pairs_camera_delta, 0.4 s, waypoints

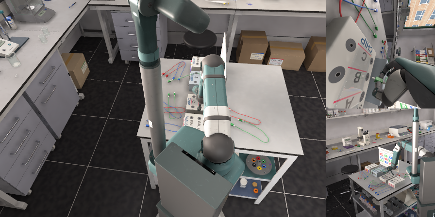R 263 -106 1521, 57 5 82, -65 -58 49, 2, tips 20 34 107, 21 56 108, 6 46 62. Base. Camera 1173, -5 -65 -76

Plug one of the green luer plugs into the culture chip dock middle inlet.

position x=+2 y=+0 z=+7 rotation rx=+2.5 ry=+0.2 rz=-0.3 grip=-2 thumb thumb_x=+1 thumb_y=+8 thumb_z=-4 index index_x=+0 index_y=-8 index_z=-5 middle middle_x=+0 middle_y=+0 middle_z=+0 | base forward=+0 left=+0 turn_left=+0.0
